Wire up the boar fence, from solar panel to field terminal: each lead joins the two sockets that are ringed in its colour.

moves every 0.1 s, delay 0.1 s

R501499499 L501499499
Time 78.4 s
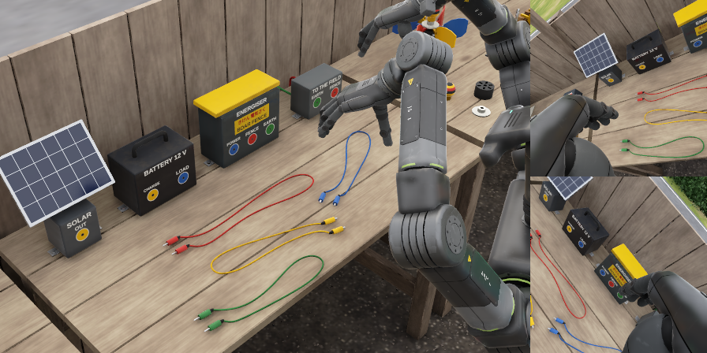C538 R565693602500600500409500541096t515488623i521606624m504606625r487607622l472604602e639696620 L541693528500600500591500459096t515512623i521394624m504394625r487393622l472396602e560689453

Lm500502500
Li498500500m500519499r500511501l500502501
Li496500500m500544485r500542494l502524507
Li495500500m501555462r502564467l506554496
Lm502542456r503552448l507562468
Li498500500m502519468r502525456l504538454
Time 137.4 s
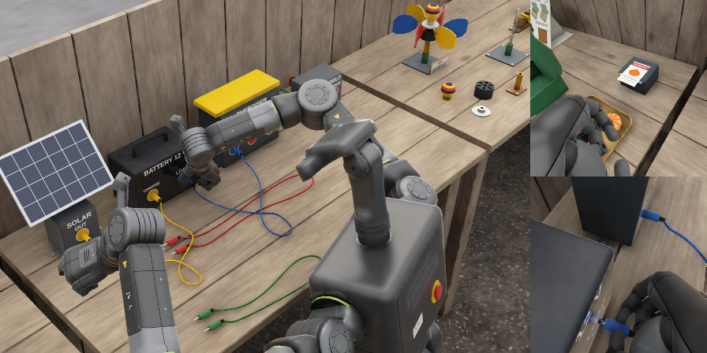C538 R448795615448585508567534566001t518534606i518556608m507545563r490543556l478542551e529731612 L420733478500590543598492517012t517472606i517434608m506457574r490460566l479461559e465730398

Rt503509496i502491495
R499498502t503516492i503485491m500500501r500500501
R498498503499501500500t504524485i505478484
R497497504499502499500t505526482i506476481
R496497505498503499500t505526481i506475480m500500499
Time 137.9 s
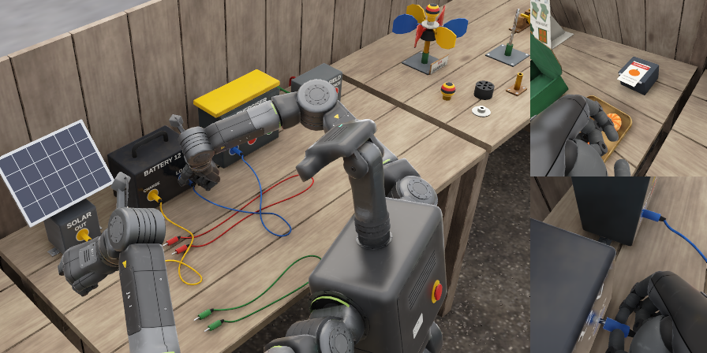C538 R448795615449585508567534566001t518535606i519556609m507545564r490543556l478542551e529731612 L420733478500590543598492517012t517472606i517434608m506457574r490460566l479461559e465730398

R495498506499503499500r500500499
R495498507499503500500
R494498507500503500500t505526482
R494498508t504525482r500501500
R494498508
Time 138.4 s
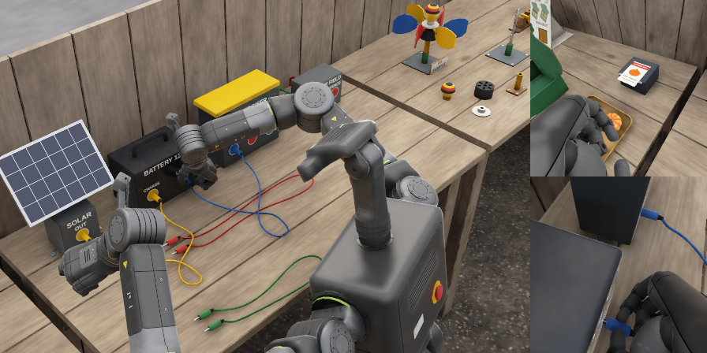C538 R447795615451587509571534562000t517536606i518557609m507545563r490543556l478542551e527732610 L421733477500590543598492517012t517472606i517434608m506457574r490460566l479461559e465730398

R495498508500498501500
R498498505501497501500
R500499504501497502500
R501499502
R503499501500499501500
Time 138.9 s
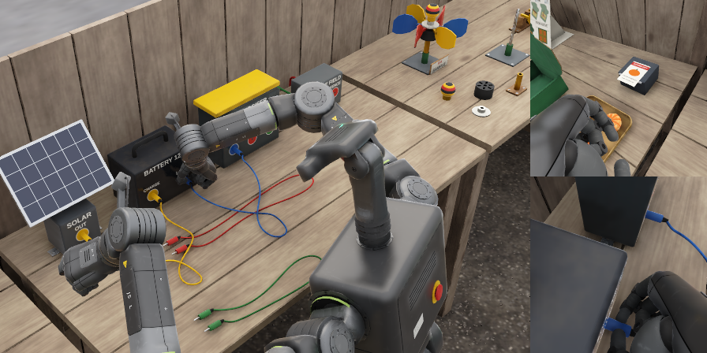C538 R446795616449586508568534564000t517536606i518557609m507545563r490543556l478542551e527732611 L420733478500590543598492517012t517472606i517434608m506457574r490460566l479461559e465730398

R503499500500499500500
R503499500
hold
Rt503522485i505477483m500501499r500500499l500501499
Rt502518488i504481487m500501498r499501498
Rt502513493i503487492e499497498
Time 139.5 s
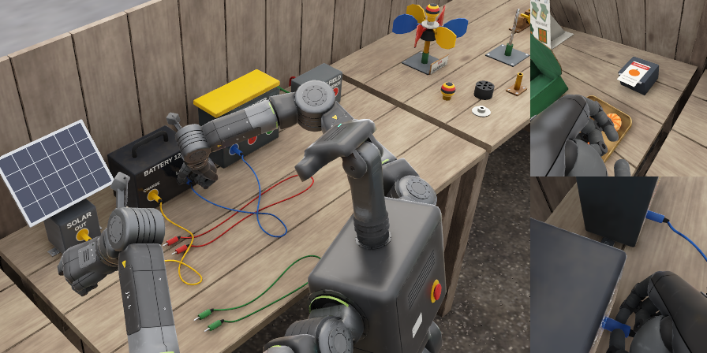C538 R446795616449586507568534565000t517536606i518556609m507545562r490543556l478542551e528732612 L420733478500590543598492517012t517472606i517434608m506457574r490460566l479461559e465730398

R502498500t501505498i501495498m500499500r500500501l500499500
Rt500500499i500501500m500499502l500499501
Rt500499500
R501500500t500498499i500502499m500500501
R502499500t500498500i500502500
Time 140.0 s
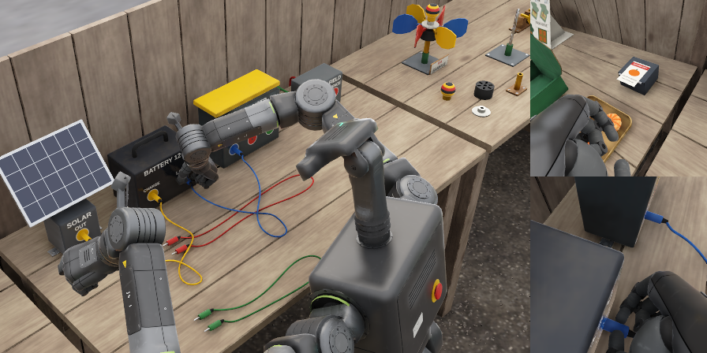C538 R447795616449586507568534565003t518534607i518558609m507545563r490543556l477542551e528731611 L420733478500590543598492517012t517472606i517434608m506457574r490460566l479461559e466730397

R503498500t500495500i499507499m500500502r500499501l501500501
R507492498t500493500i499508499m500499506r500499502l500500503
R512487495500499500500t500496500i499505499r500499503l501499504
R522481485501494499500t500499500m500500506r500498507l501497504
R530479475503487498500t500502500m500500506l501498505
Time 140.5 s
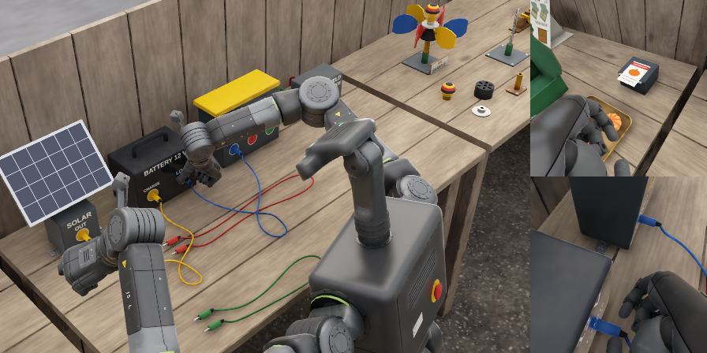C538 R450792615449586507567534566013t518527606i517566608m507544568r490542559l478541554e530729612 L420733478500590543598492517012t517472606i517434608m506457574r490460566l479461559e466730397

R525483467505477497500r500500503
R514490464507470495500t500501500r500500502
R503497465509466495500r500500502l500500502
R498500467510465496500e500492496
R496501469510464498500r500499501e501493497
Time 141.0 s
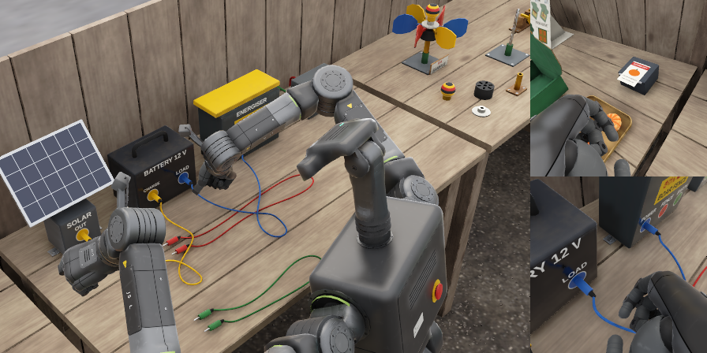C538 R457787598454589496534522592011t518529606i517566608m507544574r490541565l478539559e537723614 L420733478500590543598492517012t517472606i517434608m506457574r490460566l479461559e466730397

R495501470510464499500e503494499
R495502470510464501500
R496504470510464502500
R496506469509465503500
R497510467508466504500
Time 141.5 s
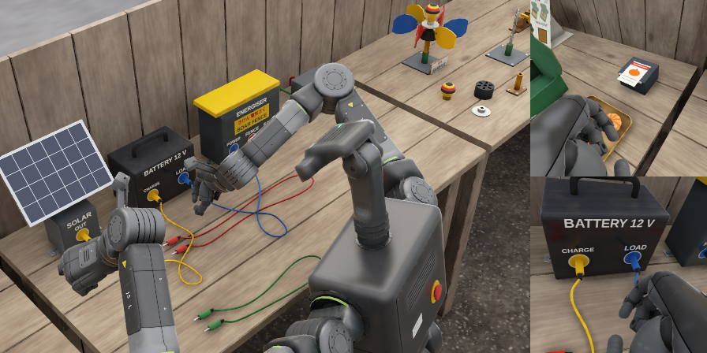C538 R454788583461591486474504597011t518529606i517566608m507544574r490540566l478539560e538721613 L420733478500590543598492517012t517472606i517434608m506457574r490460566l479461559e465730398

R499516464507469505500
R501521464506475504500
R503520471503485503500
R503515480e487506494
R503507490
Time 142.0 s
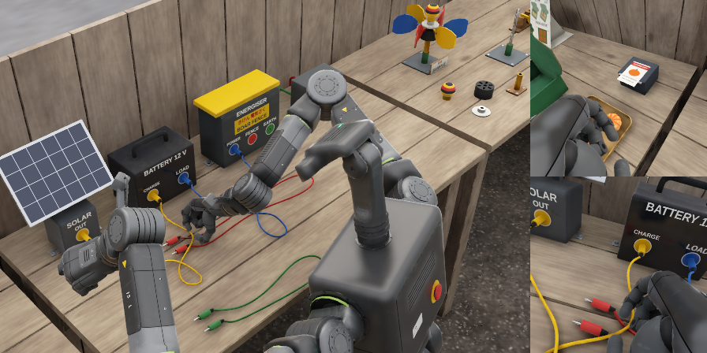C538 R454797567463591479438493578011t518529606i517566608m507544574r490540566l478539560e535725614 L420733478500590543598492517012t517472606i517434608m506457574r490460566l479461559e465730398

hold
R502500500
hold
hold
R494501499t500501499i500498499
R487503496500499500500t500506498i501494498m500500499r500500499l501500498
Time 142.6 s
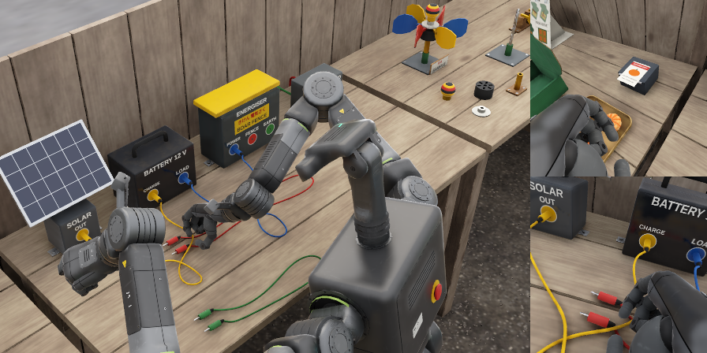C538 R454798565463590479438493578011t518529606i517566608m507544574r490540566l478539560e533726612 L420733478500590543598492517012t517472606i517434608m506457574r490460566l479461559e465730398

R480506493t500502499i500498499m499500501r500501500l501500500
R478508493t501506498i501495498m500500498r500501498l501500498
R482512495t500498501i500502501m500500501r500500501l500500501
R488514497m500500501
R495512499
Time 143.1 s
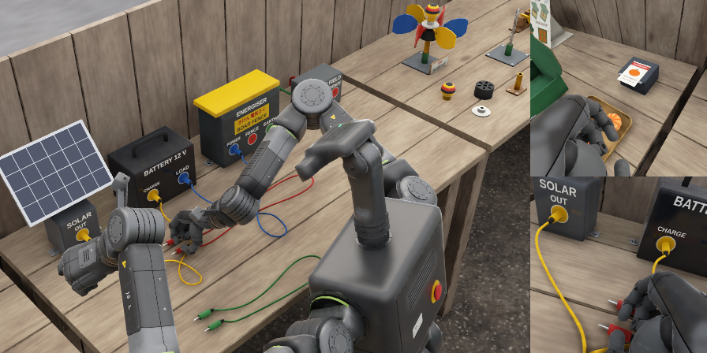C538 R445802562463591478437493578003t518534605i518561606m506544573r490541565l479539558e526729609 L420733478500590543598492517012t517472606i517434608m506457574r490460566l479461559e465730398

R500508500
R504505502
R506503504i499501501
R507501505
R508501506t499499501
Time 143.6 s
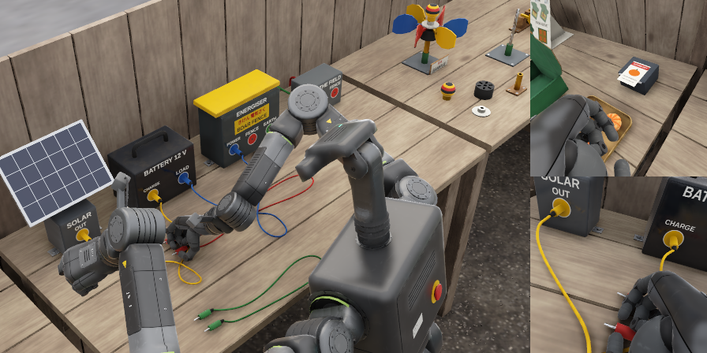C538 R444806562463590478437493578008t518531606i518563608m506544574r490540566l479539560e524732608 L420733478500590543598492517012t517472606i517434608m506457574r490460566l479461559e465730398

R508501506
R507501505t498499501
R505502504
R504504503
Rt497499501
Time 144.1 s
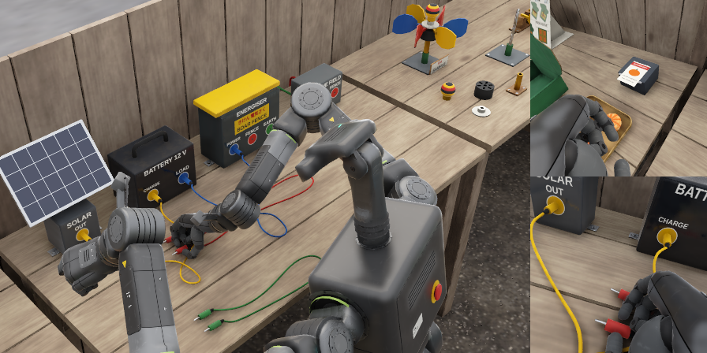C538 R447806564463590478437493578008t519531606i518564608m506544574r490540566l479539560e526732610 L420733478500590543598492517012t517472606i517434608m506457574r490460566l479461559e465730398

R503504502
Rt496499501
hold
Rt495498502
Rt498504501i501495500
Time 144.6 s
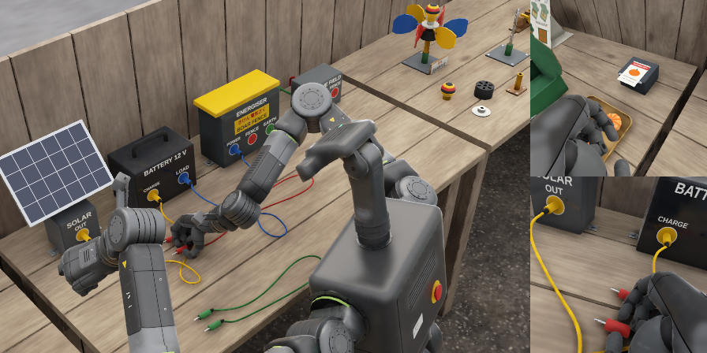C538 R447806564463590478437493578008t519531606i518564608m506544574r490540566l479539560e527732610 L420733478500590543598492517012t517472606i517434608m506457574r490460566l479461559e465730398

R503502502
Ri501495500
R502501503t498503500i501495500
Rt498500500i500499500
R501502502t498502498i500496497m500500499r500500499l500500499
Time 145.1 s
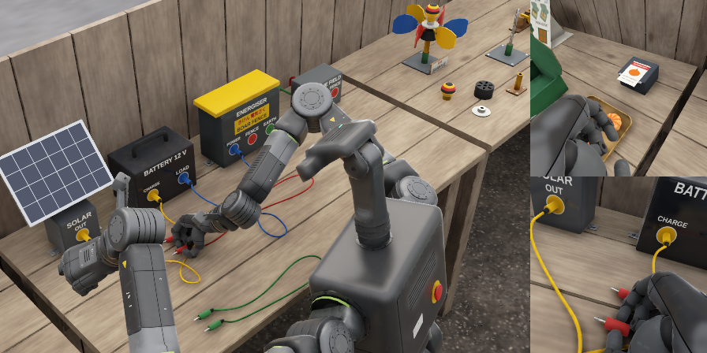C538 R447806564463590478437493578003t520534607i519559609m506544574r490540566l479539560e527732610 L420733478500590543598492517012t517472606i517434608m506457574r490460566l479461559e465730398

Rt499507496i501492495m500500497r500500497l500500497
R502501502t499510495i502489494l501500497
R503497503m500500497r500500497
R504492505t499510496m500500497r500500497l501501497
R506481510500502500500m500500497e511485503
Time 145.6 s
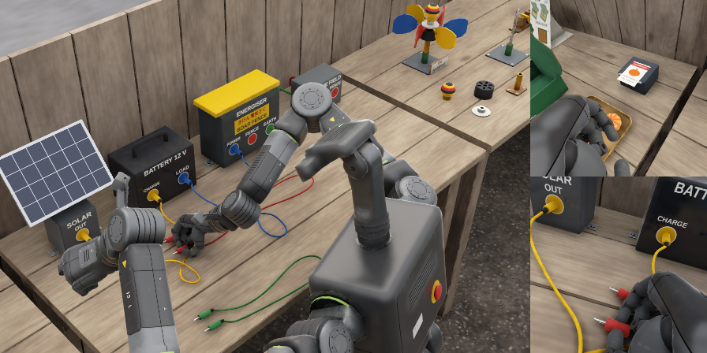C538 R447806564463590478437493578001t519534606i519556607m506544571r490540563l479539557e527732611 L420733478500590543598492517012t517472606i517434608m506457574r490460566l479461559e465730398

R510468515499504499500t500507497i501493497m500500497r500500497
R513456520498509499500t500505498i501495498m500500497r500500497l500500498
R515449523497515498500m500500497l500500498
R516448526495519497500m500500497r500501497l500500498
R518450529494522497500t500507497i501494497m500500497l500501498e526474501
